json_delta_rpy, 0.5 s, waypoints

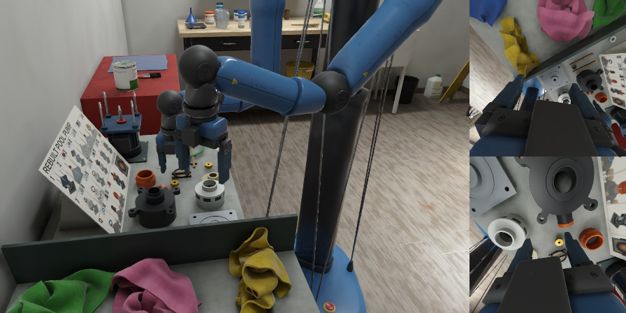R 331 -371 120, 0 -1 -100, 43 -90 1, 66. L 538 -108 316, 0 0 -100, 0 -100 0, 94. Base. Camera 1057 275 724, -74 -44 -50, -51 86 1

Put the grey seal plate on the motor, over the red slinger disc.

{"right": {"position": {"x": 67.6, "y": 187.4, "z": -49.3}, "rotation": {"roll": 0.6, "pitch": -0.3, "yaw": -23.6}}, "left": {"position": {"x": 0.1, "y": 0.0, "z": -0.1}}, "base": {"forward": -0.1, "left": 0.1, "turn_left": 0.0}}
